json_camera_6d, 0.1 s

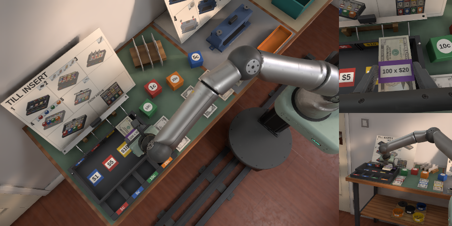R -134 81 982, -46 -15 88, 70 -67 25, 66. Base. Camera 1038, 1 -33 -94
{"arm": {"position": [-0.134, 0.081, 0.982], "rotation": [-0.553, -0.724, -0.411, 0.696, -0.673, 0.250], "gripper": 0.066}, "base": [0.000, 0.000, 0.000]}

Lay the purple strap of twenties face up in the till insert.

{"arm": {"position": [-0.134, 0.084, 0.991], "rotation": [-0.608, -0.736, -0.297, 0.696, -0.674, 0.247], "gripper": 0.064}, "base": [0.000, 0.000, 0.000]}
